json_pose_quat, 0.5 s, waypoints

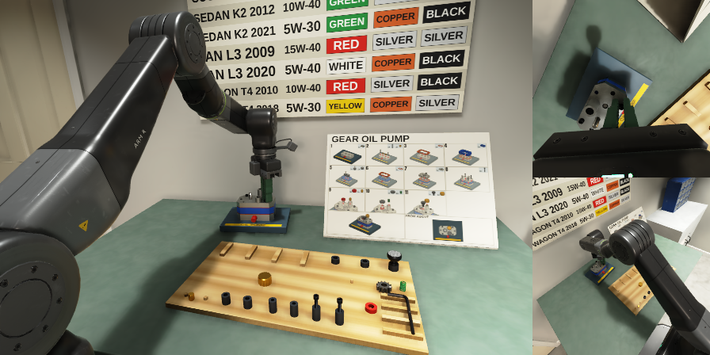R 744 -86 95, 0 0 -100, -77 -64 0, 8. Base. Camera -94 -308 410, 93 25 -28, 24 -97 -5
{"arm": {"position": [0.744, -0.086, 0.095], "rotation": [0.001, -0.906, 0.422, 0.000], "gripper": 0.008}, "base": [0.000, 0.000, 0.000]}

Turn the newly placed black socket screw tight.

{"arm": {"position": [0.736, -0.087, 0.095], "rotation": [0.001, -0.556, 0.831, 0.000], "gripper": 0.000}}
